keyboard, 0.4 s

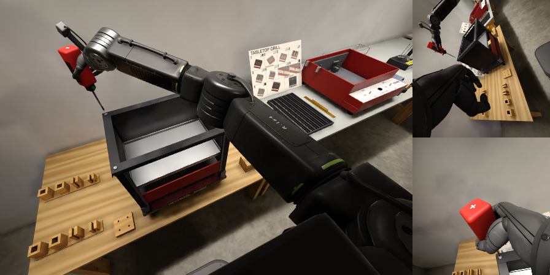R -390 257 489, -85 52 -12, -8 10 99, 32, tips 3 18 101, 19 60 104, 4 64 105, -12 74 101, -25 64 92. L -571 368 -42, -11 98 13, -63 3 -77, 8, tips 14 -25 90, 14 -55 92, 5 -37 62, -8 -33 55, -18 -33 50. Base. Head -23 49. Camera 857, 0 75 66, 100 0 0

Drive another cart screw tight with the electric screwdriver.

R> a1 f9 w1 x15
